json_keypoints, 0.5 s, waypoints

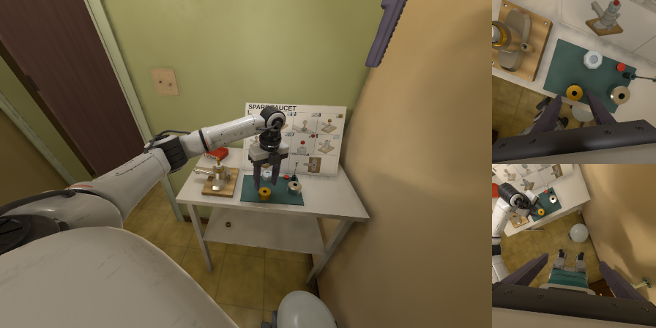R 373 3 506, 0 0 -100, 0 -100 0, 128. L 544 278 76, 0 0 -100, 88 -47 -1, 62. Base. Head 38 37. Camera 139 54 515, 63 49 -60, 62 -79 0
{"right": {"points": [372.5, 2.5, 625.6, 372.7, 76.5, 505.6, 372.6, -71.5, 505.6]}, "left": {"points": [544.7, 277.3, 195.8, 580.0, 258.4, 75.6, 508.2, 297.1, 76.1]}, "base": [0.0, 0.0, 0.000], "head": [0.666, 0.644]}

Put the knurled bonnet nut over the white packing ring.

{"right": {"points": [372.4, 2.4, 625.7, 372.5, 76.4, 505.7, 372.4, -71.6, 505.6]}, "left": {"points": [545.6, 276.8, 142.7, 581.6, 257.7, 22.7, 509.8, 296.5, 22.7]}, "base": [0.0, 0.2, 0.000], "head": [0.664, 0.642]}
